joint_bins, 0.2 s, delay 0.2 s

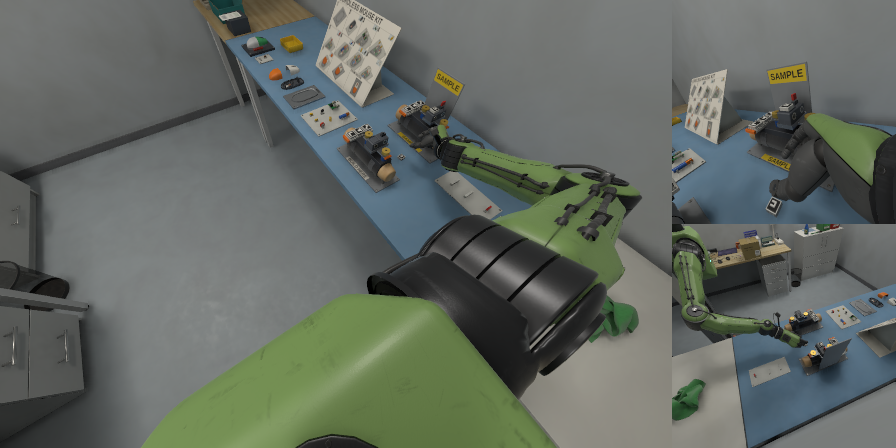R joints -23 71 84 -24 140, 480 -618 100, 71 12 -70, 28 -95 11, 22, tips 15 21 124, 15 72 125, 6 44 75, -10 40 66. Torso joints 711. Base. Camera 104 -36 648, 40 -26 -88, -54 -84 0

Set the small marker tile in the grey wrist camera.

130 121 131 117 130 58 128 128 128 128 128 128 128 128 128 128 128 128 128 128 128 128
